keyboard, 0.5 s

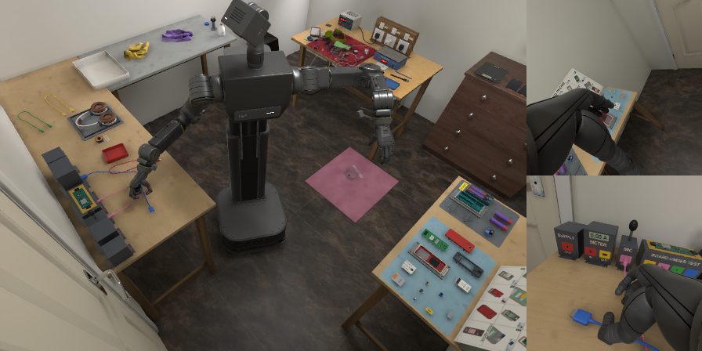R -493 1155 772, 26 86 -43, -85 -1 -52, 17, tips 14 18 90, 14 60 91, 5 37 62, -8 34 55, -18 33 50. L 467 870 809, 0 100 0, -21 0 98, 81, tips 13 10 103, 18 -89 104, 3 -90 105, -11 -90 102, -24 -88 86. Base. Camera 1213, 3 79 62, 100 -4 0

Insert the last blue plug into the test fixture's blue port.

R> d6 f12 s4 q2 L> a1
